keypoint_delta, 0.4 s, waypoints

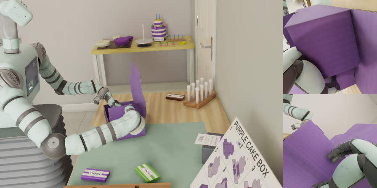R -100 626 1183, -5 79 61, -5 -61 79, 56, tips 13 5 105, 18 73 105, 4 74 105. L -144 688 1427, 84 54 11, -16 5 99, 0, tips 14 -30 91, 16 -42 92, 5 -38 53. Base. Camera 1533, -3 40 92, 100 8 0

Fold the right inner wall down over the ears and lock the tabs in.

R503515547500512465488524483i500499500m500500500 L502504500500500505501500496t503485492i504514489 B500500500
